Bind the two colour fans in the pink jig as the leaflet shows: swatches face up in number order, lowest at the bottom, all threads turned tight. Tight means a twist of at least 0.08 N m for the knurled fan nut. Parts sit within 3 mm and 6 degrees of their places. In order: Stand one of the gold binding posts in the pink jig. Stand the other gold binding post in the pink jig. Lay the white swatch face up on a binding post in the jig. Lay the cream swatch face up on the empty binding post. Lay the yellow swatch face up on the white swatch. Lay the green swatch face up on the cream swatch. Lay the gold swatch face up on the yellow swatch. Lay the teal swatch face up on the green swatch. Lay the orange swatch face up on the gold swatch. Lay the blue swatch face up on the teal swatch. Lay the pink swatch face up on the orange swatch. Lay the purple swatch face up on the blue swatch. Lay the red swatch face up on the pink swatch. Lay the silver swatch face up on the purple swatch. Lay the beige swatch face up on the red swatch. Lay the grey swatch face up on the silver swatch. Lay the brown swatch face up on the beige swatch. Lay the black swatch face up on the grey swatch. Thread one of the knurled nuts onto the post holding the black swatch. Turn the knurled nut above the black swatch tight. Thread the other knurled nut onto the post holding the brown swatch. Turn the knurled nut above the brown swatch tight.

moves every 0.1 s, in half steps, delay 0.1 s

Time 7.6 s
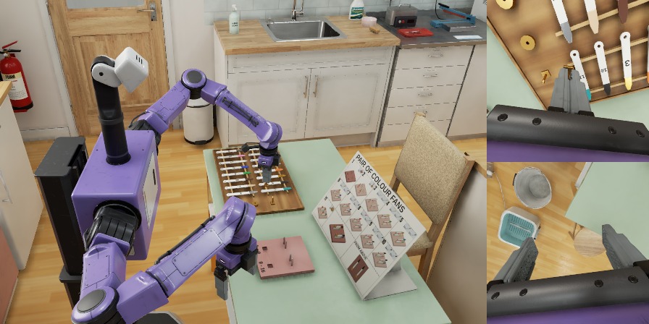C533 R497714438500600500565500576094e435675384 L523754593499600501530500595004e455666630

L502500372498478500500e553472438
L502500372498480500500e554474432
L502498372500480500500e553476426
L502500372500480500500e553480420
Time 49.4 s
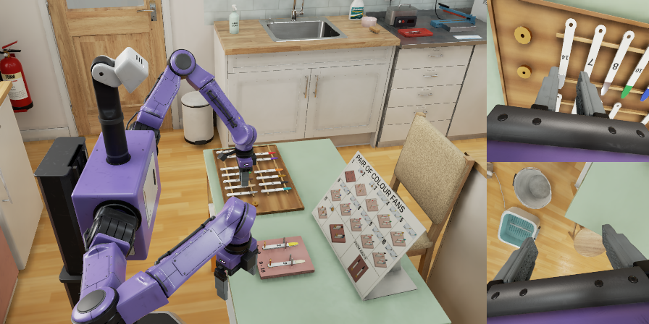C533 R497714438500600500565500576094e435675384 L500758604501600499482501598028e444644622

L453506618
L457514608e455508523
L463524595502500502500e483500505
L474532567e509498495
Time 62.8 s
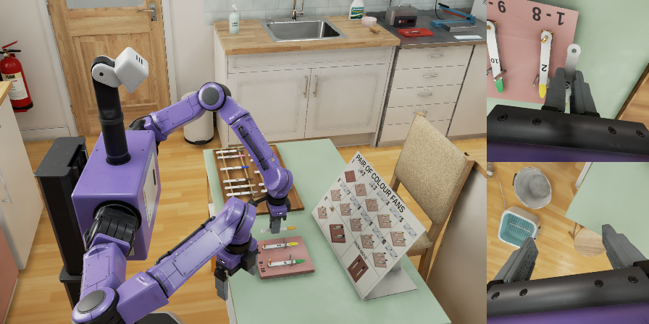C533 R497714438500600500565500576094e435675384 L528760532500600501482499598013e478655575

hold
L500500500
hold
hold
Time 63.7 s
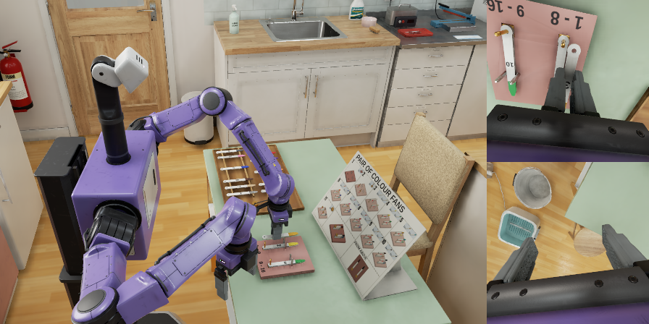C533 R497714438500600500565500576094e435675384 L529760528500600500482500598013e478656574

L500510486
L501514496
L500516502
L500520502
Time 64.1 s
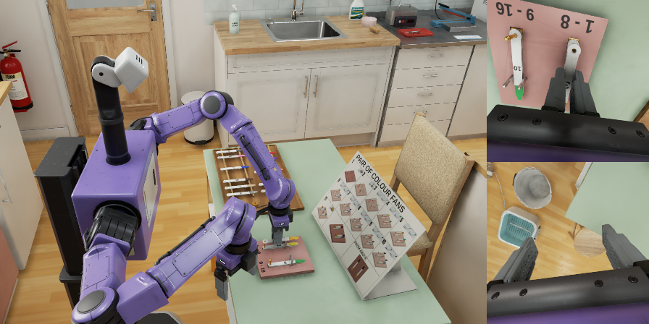C533 R497714438500600500565500576094e435675384 L529763526500600500482500598013e479658571

L500522500
L500524500
L500530500
L502528502
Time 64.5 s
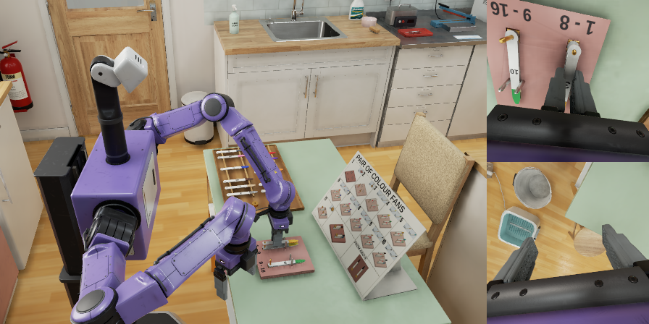C533 R497714438501600500565500576094e435675384 L529766526499600500482500598013e480659571

L502510500500500500515
hold
hold
hold
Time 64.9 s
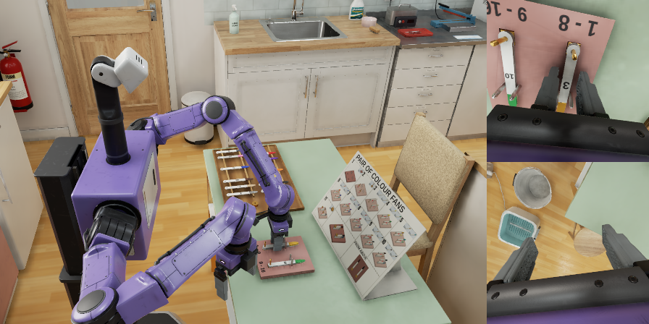C533 R497714438500600500565500576094e435675384 L529768526500600500482500598028e480661570

hold
hold
L499474504
L500450514
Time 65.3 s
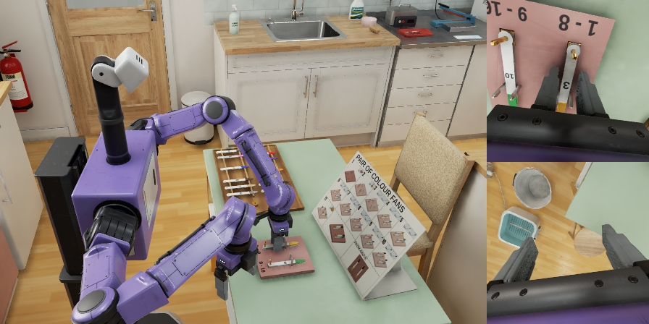C533 R497714438500600500565500576094e435675384 L529767526499600500482500598028e480660570

L500436545e480458545
L499444577e476460567
L500464606e478468579
L499486620e478480581
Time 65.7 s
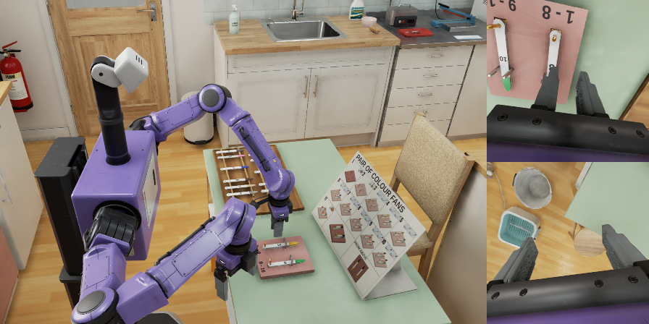C533 R497714437500600500565500576094e435675384 L529757535500600500482500598028e477654577

L500500626e480490582
L500504626e478496579
L500504626e476500577
L498504626e475504575
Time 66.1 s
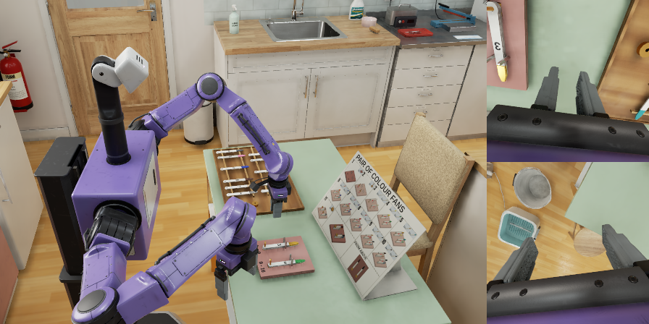C533 R497714438500600500565500576094e435675384 L530757558500600500482500598028e473652592

L498504626e471506572
L500504626e472510570
L501506624e470514566
L501506624e471518562
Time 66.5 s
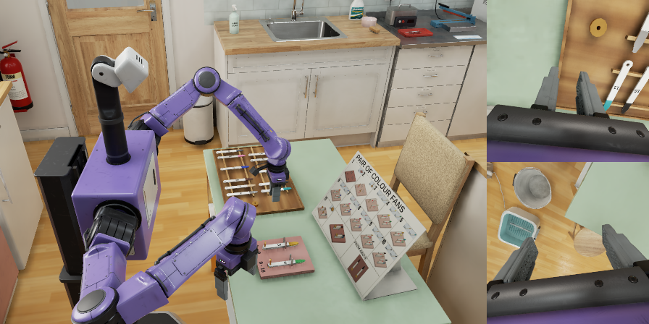C533 R497714438500600500565500576094e435675384 L530758581500600500482500598028e468653606

L500514614e474522554
L501522600
L500532569
L500534536
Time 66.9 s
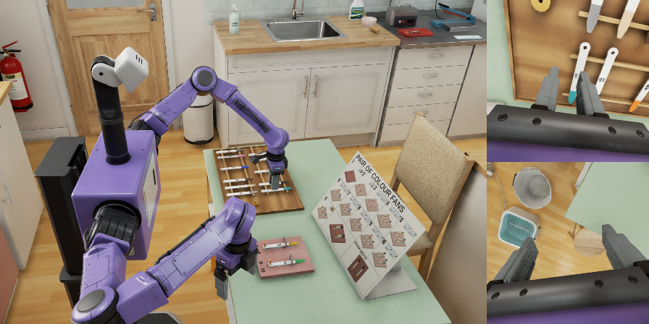C533 R497714438500600500565500576094e435675384 L530761602500600500482500598028e464657617

L500526514
hold
hold
hold
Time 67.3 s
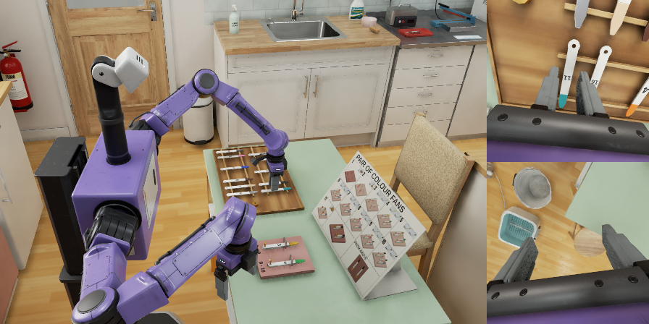C533 R497714438500600500565500576094e435675384 L530765605499600500482500598028e464660618

L498516500
L498530502
L498530502
L500518500
hold
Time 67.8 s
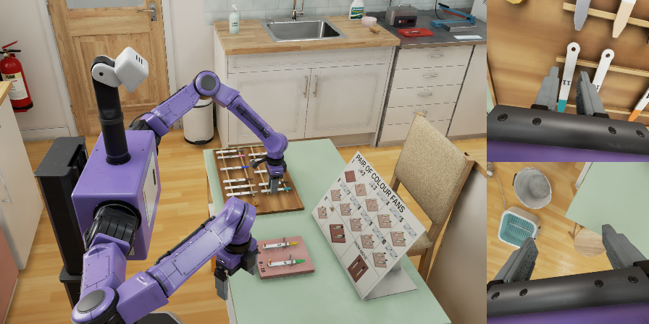C533 R497714438500600500565500576094e435675384 L530769605499600500482500598028e466662618

hold
hold
L500500500500500500472
hold
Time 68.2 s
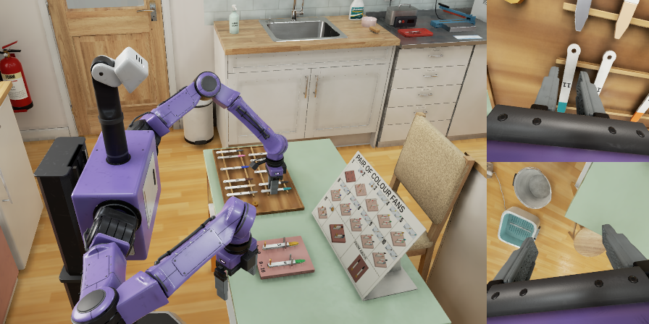C533 R497714438500600500565500576094e435675384 L530770605500600500482500598028e466662618

hold
hold
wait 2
L499474496
L498448487e481474503
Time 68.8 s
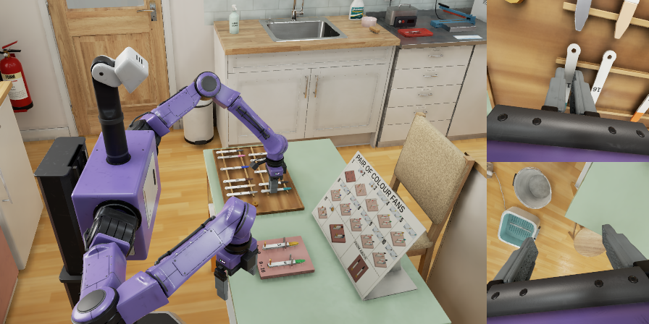C533 R497714438500600500565500576094e435675384 L530770605499600500482500598013e466662618

L500432455
L501438423
L502460395
L503482379e524476441
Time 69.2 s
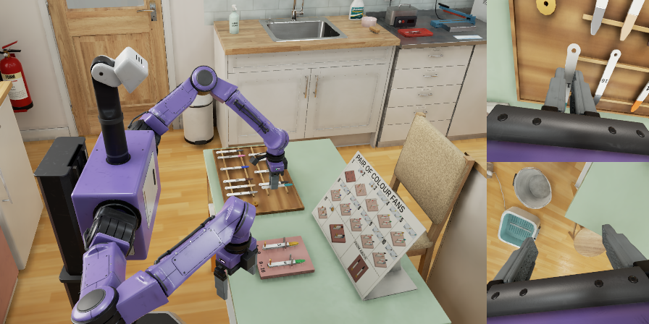C533 R497714438500600500565500576094e435675384 L530758593500600500482500598013e465654613

L502496372e531486438
L500500372e532490434
L500500374e531492428
L500500374e529498426
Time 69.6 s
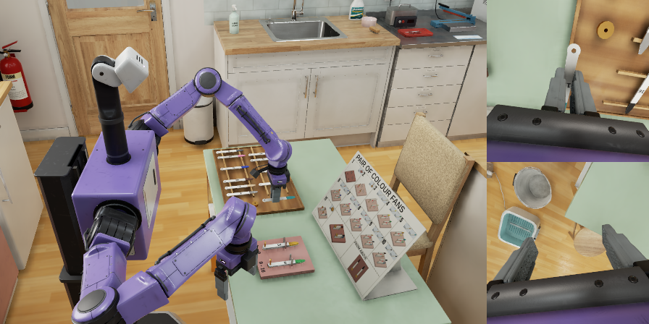C533 R497714438500600500565500576094e435675384 L530757569499600501482499598013e471652600

L502500372e528502424
L502500372e524504421
L502500372e522508421
L500500372e520514420
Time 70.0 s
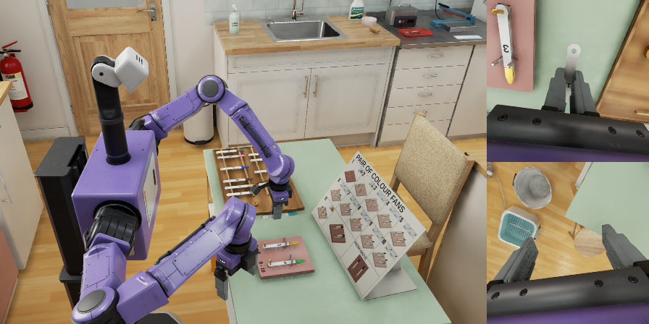C533 R497714438500600500565500576094e435675384 L530757549499600501482499598013e474652589

L504500373
L506504375
L508510384
L510514394
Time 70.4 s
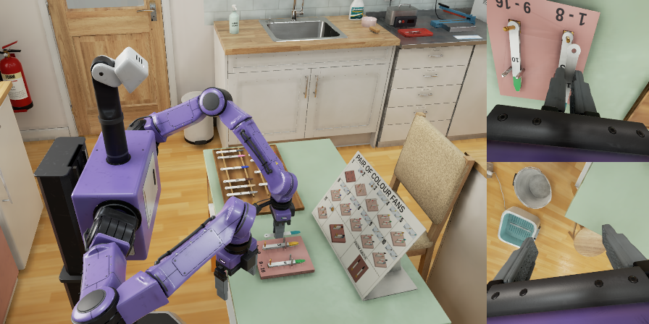C533 R497714438500600500565500576094e435675384 L531758525499600501482499598013e478656573

L510514419
L510510443
L507506471
L504502489
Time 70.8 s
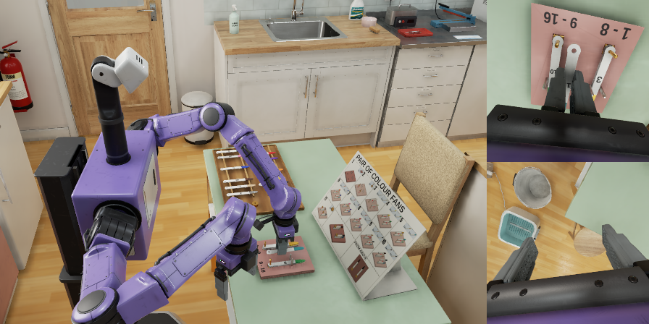C533 R497714438500600500565500576094e435675384 L532760510499600500482500598013e480663560

hold
hold
hold
L502502486
L504502474
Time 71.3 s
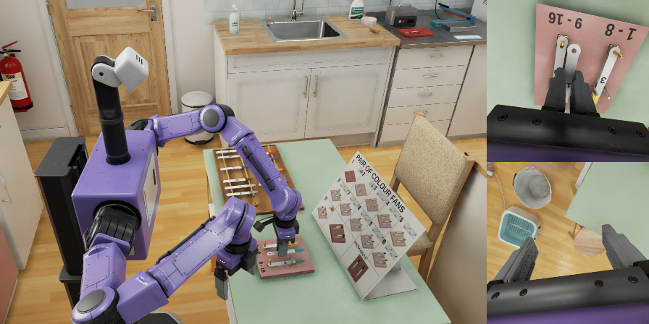C533 R497714438500600500565500576094e435675384 L533760510500600500482500598013e480663560

L504506476e505520485
L502510486e505516497
L500514498
L500516502
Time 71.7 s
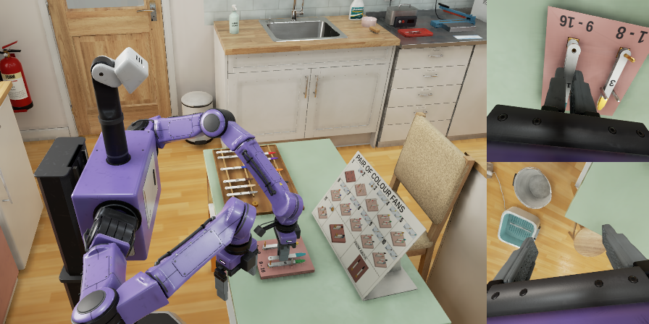C533 R497714438500600500565500576094e435675384 L533762506499600500482500598013e480667557

L500520502
L500522500
L500524500
L500532500
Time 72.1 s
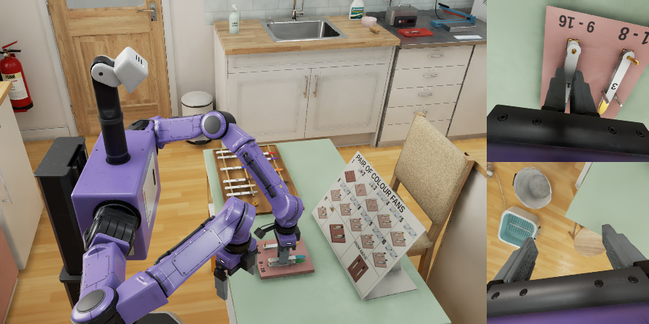C533 R497714438500600500565500576094e435675384 L533764506499600500482500598013e481668557

L500528500
L500520500500498498514
hold
hold
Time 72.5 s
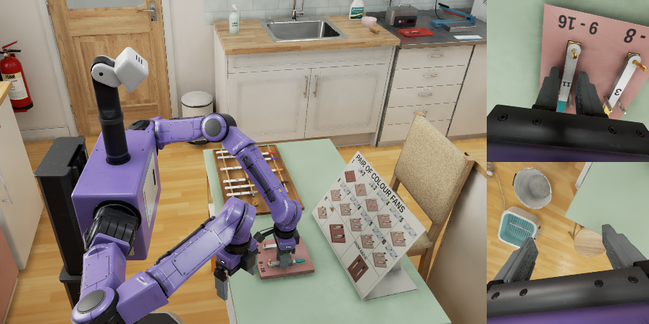C533 R497714438500600500565500576094e435675384 L533768506500600500481500598028e481670556

hold
hold
hold
L501472506
L499446516
